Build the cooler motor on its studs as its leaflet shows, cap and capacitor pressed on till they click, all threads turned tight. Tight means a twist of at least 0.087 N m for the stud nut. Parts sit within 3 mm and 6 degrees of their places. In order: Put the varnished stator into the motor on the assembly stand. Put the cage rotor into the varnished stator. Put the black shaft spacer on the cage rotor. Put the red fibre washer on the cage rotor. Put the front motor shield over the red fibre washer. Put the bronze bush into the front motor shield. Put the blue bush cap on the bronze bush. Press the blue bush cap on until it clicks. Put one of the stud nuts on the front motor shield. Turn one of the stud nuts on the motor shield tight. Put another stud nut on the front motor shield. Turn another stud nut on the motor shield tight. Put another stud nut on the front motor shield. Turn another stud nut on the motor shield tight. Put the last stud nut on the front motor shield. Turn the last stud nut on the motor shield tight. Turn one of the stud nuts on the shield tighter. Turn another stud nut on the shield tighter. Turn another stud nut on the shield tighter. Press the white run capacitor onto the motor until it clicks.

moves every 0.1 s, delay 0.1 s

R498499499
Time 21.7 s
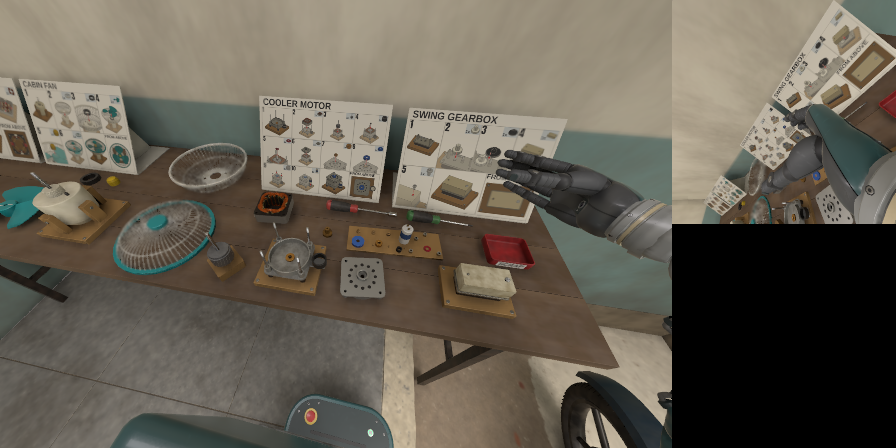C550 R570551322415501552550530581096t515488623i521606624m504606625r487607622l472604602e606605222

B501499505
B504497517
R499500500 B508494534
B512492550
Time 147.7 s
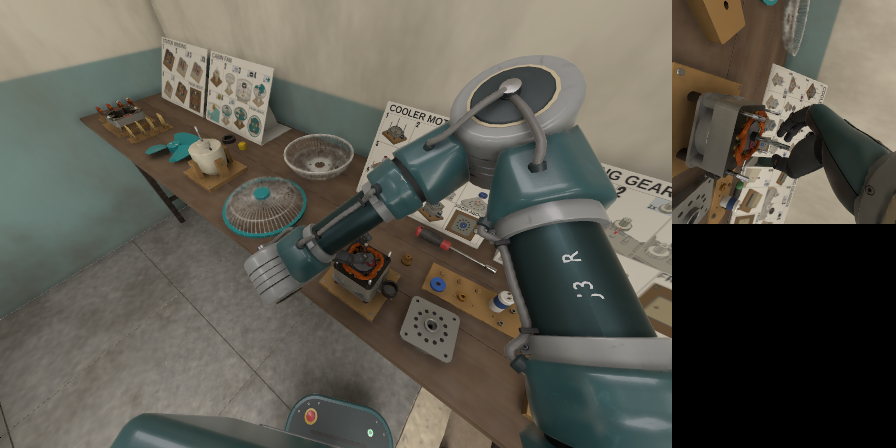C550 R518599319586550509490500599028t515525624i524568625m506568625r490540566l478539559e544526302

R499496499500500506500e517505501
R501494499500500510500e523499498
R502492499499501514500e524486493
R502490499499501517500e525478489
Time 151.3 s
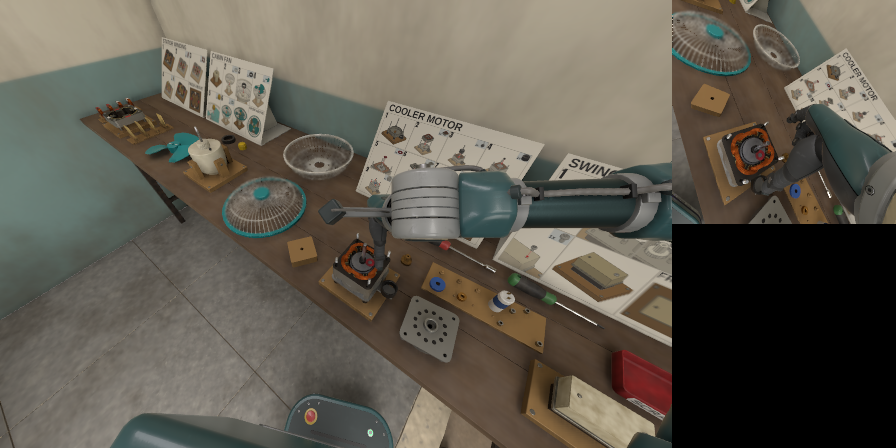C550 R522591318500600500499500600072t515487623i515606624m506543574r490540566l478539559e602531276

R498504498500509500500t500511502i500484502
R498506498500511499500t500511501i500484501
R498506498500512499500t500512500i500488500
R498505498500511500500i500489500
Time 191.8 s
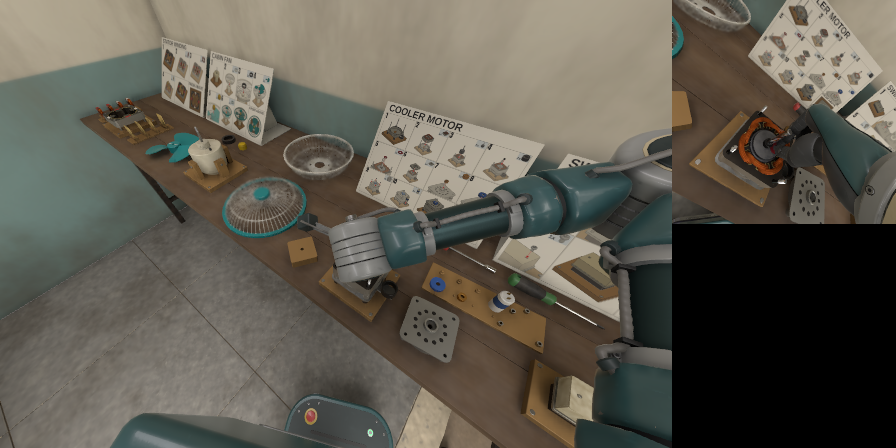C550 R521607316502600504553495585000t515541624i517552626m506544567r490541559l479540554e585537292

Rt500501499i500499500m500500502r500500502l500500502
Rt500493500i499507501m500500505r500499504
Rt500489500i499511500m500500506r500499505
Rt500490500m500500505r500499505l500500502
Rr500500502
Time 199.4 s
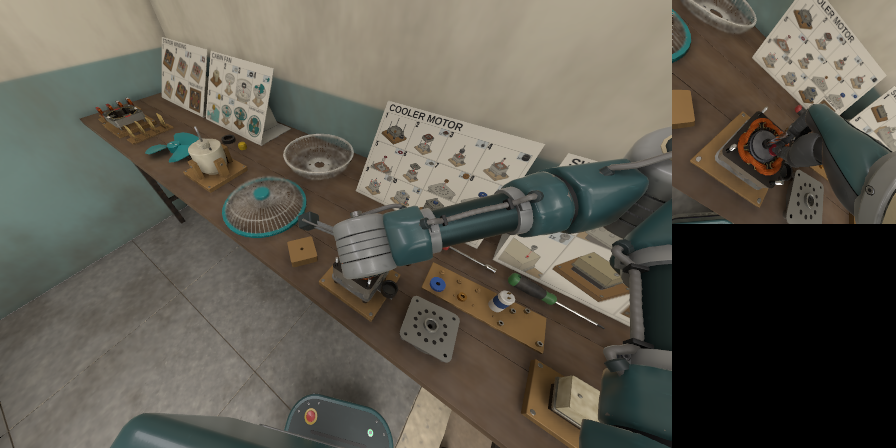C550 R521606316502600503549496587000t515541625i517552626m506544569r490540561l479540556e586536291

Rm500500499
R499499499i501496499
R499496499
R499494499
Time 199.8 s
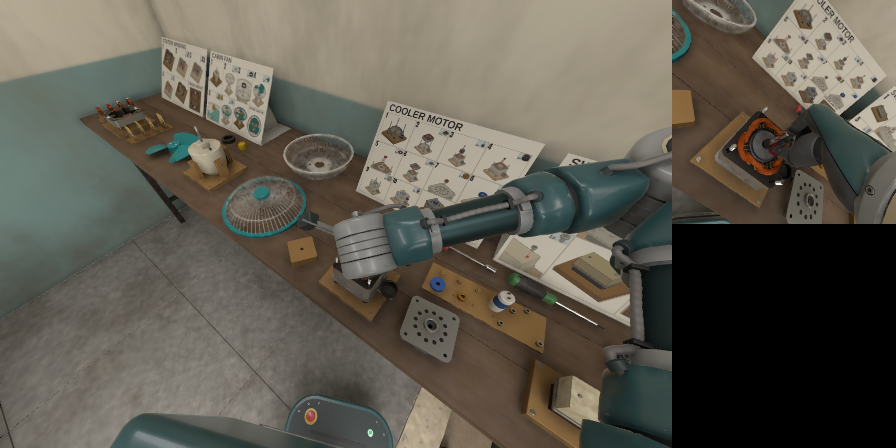C550 R521605316502600503549497587000t515542624i517553626m507544568r490541561l479540555e587536291

Rt500504498
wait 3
Rt500503499i500497499
Rt500495501i499508502m500500501
Rt500476503i498526503m500500503r500500501l500500501
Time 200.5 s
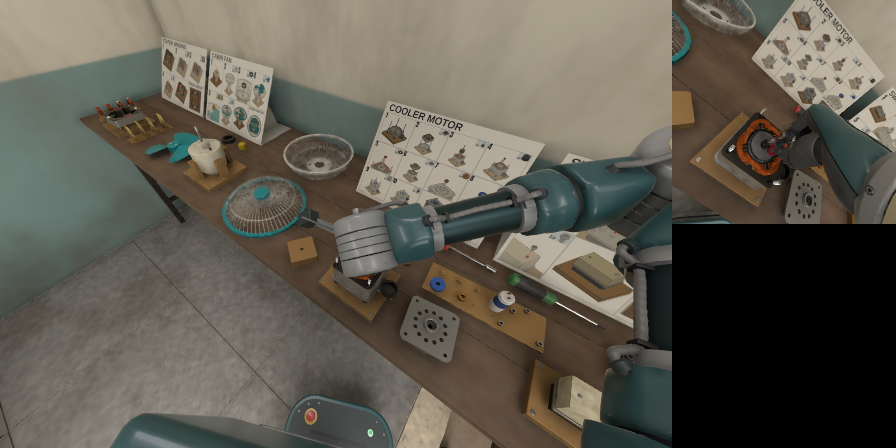C550 R521604316502600503549496587000t515541624i517553626m507544568r490541561l479540555e587535291

Rt498463503i498540501m500500505r500500502l500500502
Rt501459499i500538497m500500505r500500504
Rt501469496r500500504l500500502
Rt501480496i500517496r500500502
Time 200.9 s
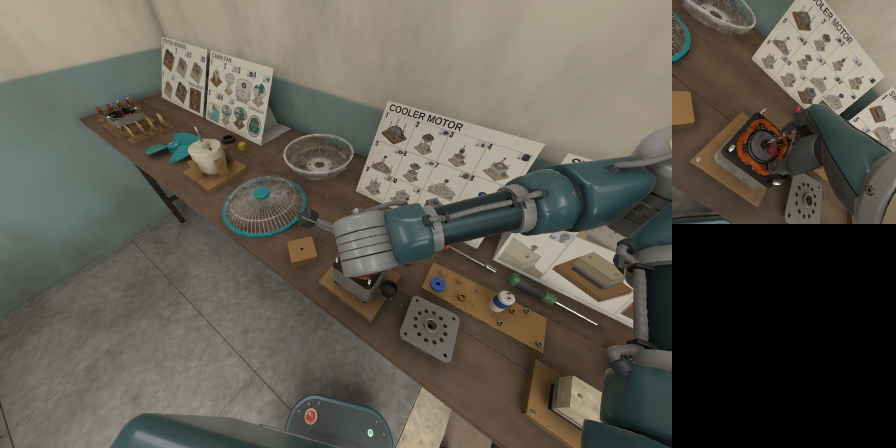C550 R521604316502600503549496587044t514507627i515589628m507544573r490541563l479540556e587535291

Rr500500502l500500502
hold
Rl500499501
Rt509503500i504503499l500499501
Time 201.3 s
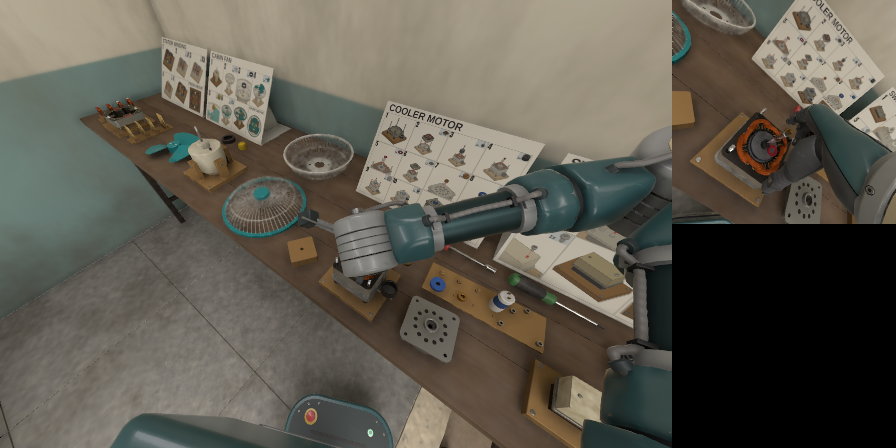C550 R521604316502600503549497587071t515488623i515603624m507544574r490540566l478540559e587535291

Rt510510502i504496501
Rt509518504i504492503
Rt505516502i503492502
Rt505517502i503492502
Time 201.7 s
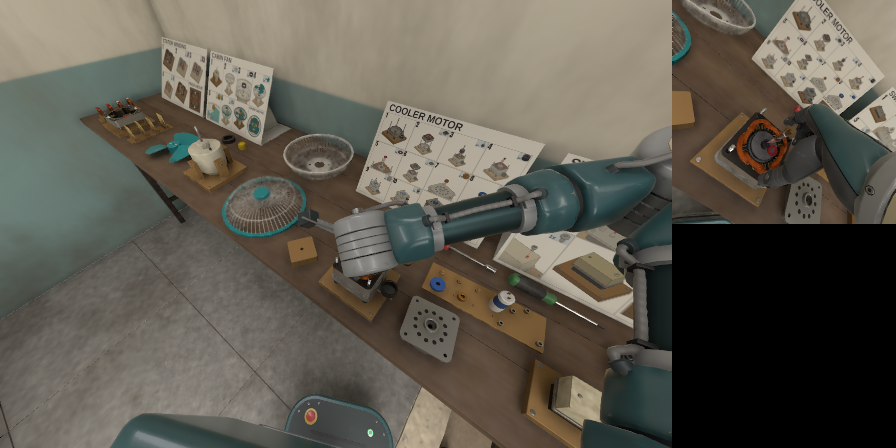C550 R521604316502600503549496587059t524497625i519597627m507544574r490540566l478539559e587535291

Rt505516500i502492501
Rt505514499i501492501
Rt505509499i500492501
Rt504506499i500492500
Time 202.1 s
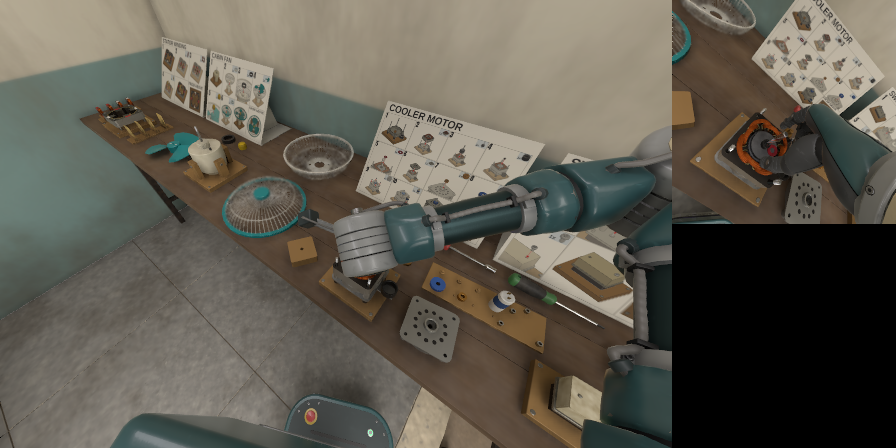C550 R521604316502600503549496587033t530517626i522587628m507544574r490540566l478539559e587535291

Rt504505499i500492500
Rt503505499i500493500
Rt503504499i499492500
Rt503504499
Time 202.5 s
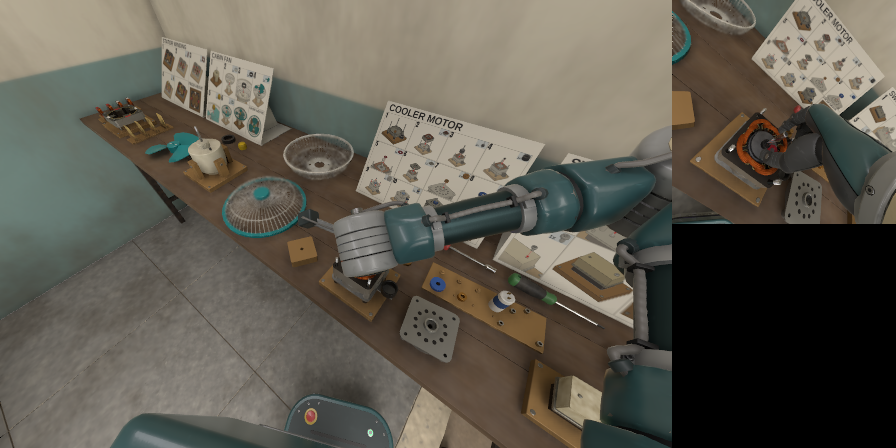C550 R521604316502600503549496587021t535524625i522578629m507544574r490540566l478539559e587535291

Rt503502499i500497500
Rt503501499
hold
Rt502500499i500501500
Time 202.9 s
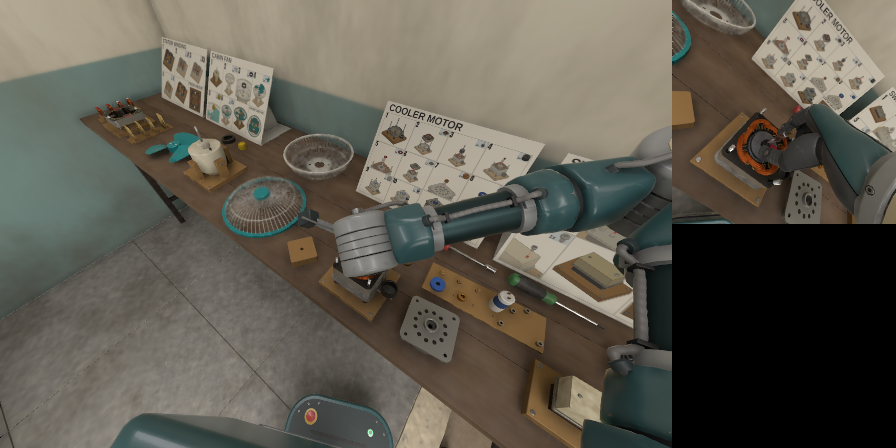C550 R521604316502600503549496587015t539528624i522572629m507544574r490540566l478539559e587535291

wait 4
Rt489502502i500503500
Ri500498500
Rt490502501
Rt494501500
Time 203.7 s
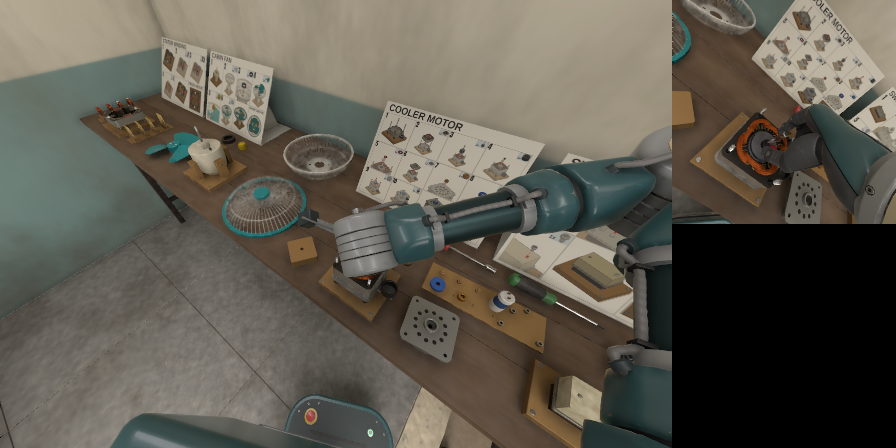C550 R521604316502600503549496587015t532529624i522574629m507544574r490540566l478539559e587535291

hold
hold
Rt499500500
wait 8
Rt493483498i494523496
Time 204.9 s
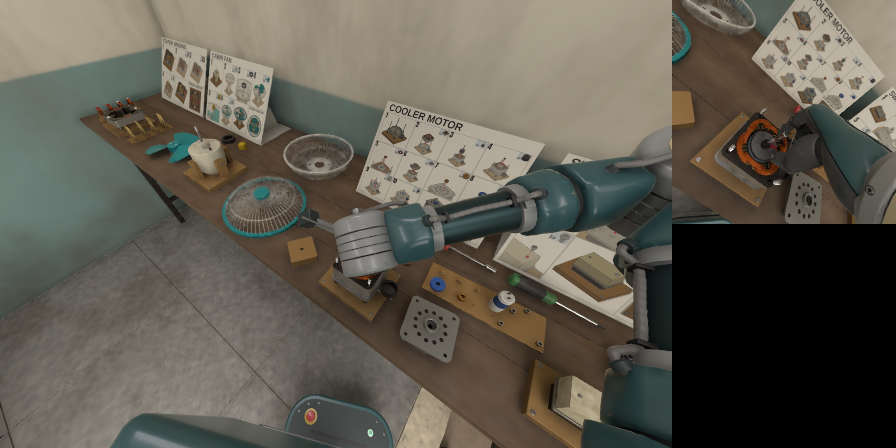C550 R521604316502600503549496587012t526530624i522571629m507544574r490540566l478539559e587535291

Rt491483492i494518495
Rt491488483i494511492
Rt495497484i498495486
Rt498502490i500490484
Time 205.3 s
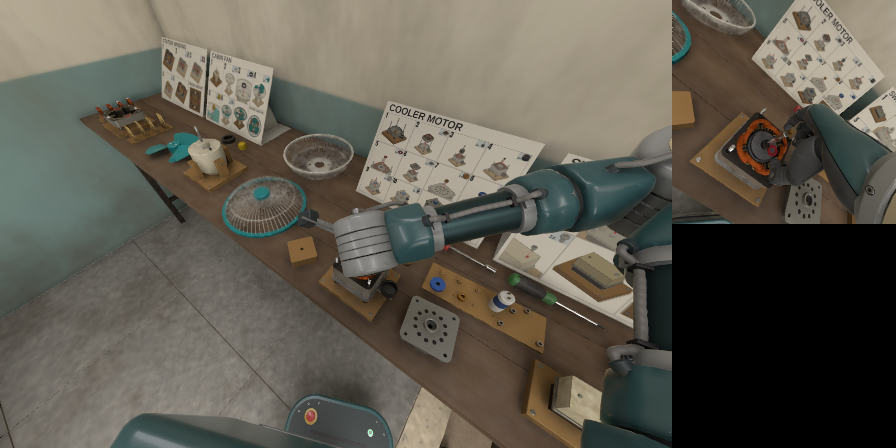C550 R521604316502600503549496587034t518516613i515586622m507544574r490540566l478539559e587535291

Rt500508497i501490488
Rt501512499i501490494
Rt501511499i501490498
Ri502489500
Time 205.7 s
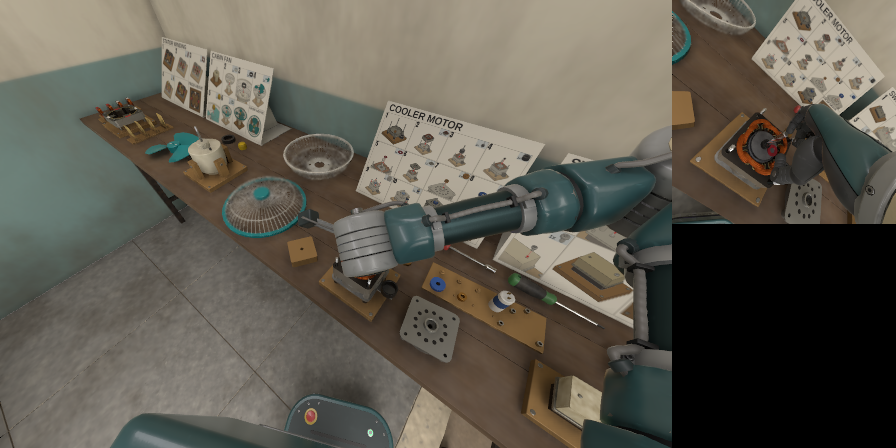C550 R521604316502600503549496587018t517525607i517573608m507544574r490540566l478539559e587535291

Ri501495500
Ri500495500
Rt500494500i500498499r500500499
Rt500498499i501495498m500500498r500500497l501500498
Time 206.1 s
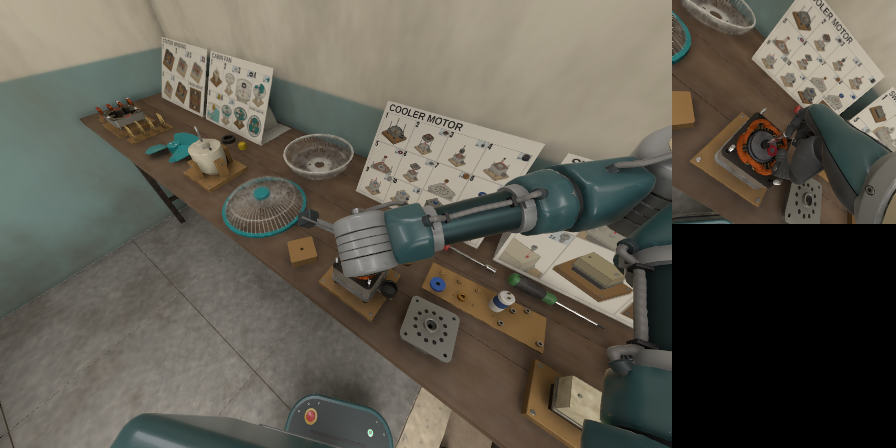C550 R521604316502600503549496587009t517530606i518564608m507544574r490540566l478539559e587535291

Rt500502500i500499500m500500501r499500500l501500500
Rt500504500
Rt500500501
Rt500501499i500497499m500500499r500500499l500500499
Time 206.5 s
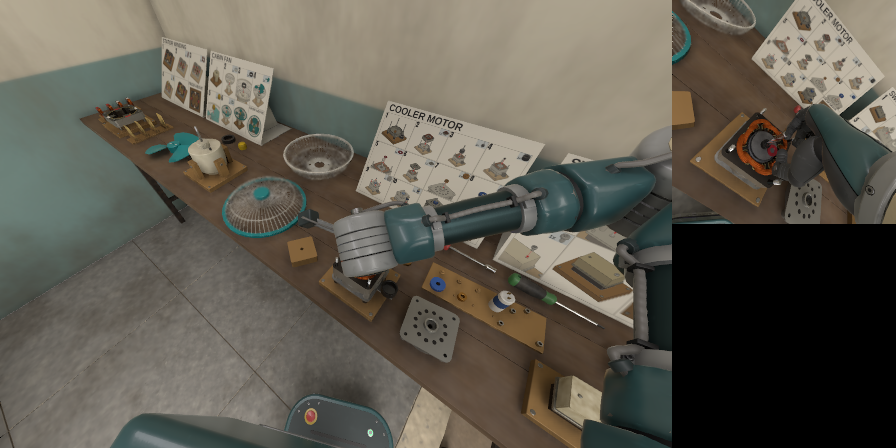C550 R521604316502600503549496587007t517530606i518561607m507544574r490540565l479539559e587535291

Rt500501500i500500501m499500500r501500500l500499500
Ri500499500m500500499
Ri500501501m500500501r500500501l500500501
Ri500501500
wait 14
R499505499499502500500t500499500i499501500
R499511499499504501500
R498513499499505501500i500501500
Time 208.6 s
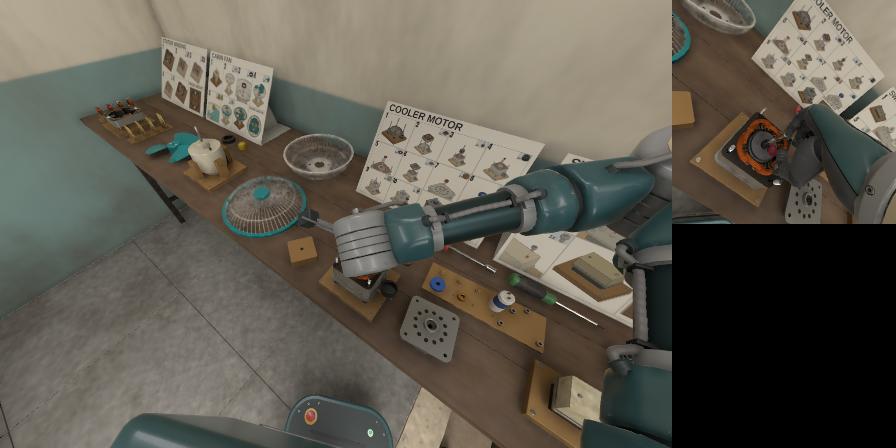C550 R521605316502600503550497587007t517531606i518563608m506544575r490540566l478539560e587536291

R498512499499505500500
R499511499499505500500
R499509499499504500500
R499507499
